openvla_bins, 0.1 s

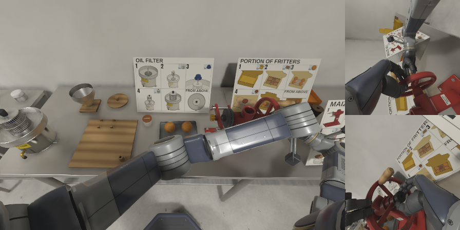R 428 16 625, -99 -13 10, 16 -77 61, 26, tips 16 26 124, 24 67 125, 6 65 124, -10 40 63, -21 39 57. L 391 18 535, 1 -5 100, -100 -1 1, 12, tips 15 -33 124, 24 -60 125, 7 -61 125, -10 -43 56, -22 -42 51. Base. Head 0 50. Camera 1478, 0 -64 -77

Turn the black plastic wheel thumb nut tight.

128 128 128 91 127 127 29 128 128 128 128 128 128 128 128 128 128 128 128 128 128 127 128 128 128 128 128 128 0 128 128 128 128 128 128 128 128 128 128 128 128 128 128 128 128 128 128 128 128
